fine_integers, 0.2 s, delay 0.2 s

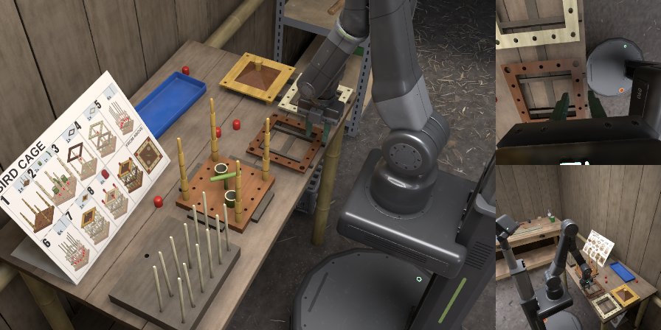R 315 -96 30, 0 0 -100, -100 1 0, 36. Base. Camera 10 929 1081, 30 -60 -75, -89 -45 0
31517,-9588,3049,-22145,22272,-48,3576,0,0,0

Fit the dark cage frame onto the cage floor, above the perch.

31628,-9389,-577,-22132,22277,-65,4250,-2,-6,-2
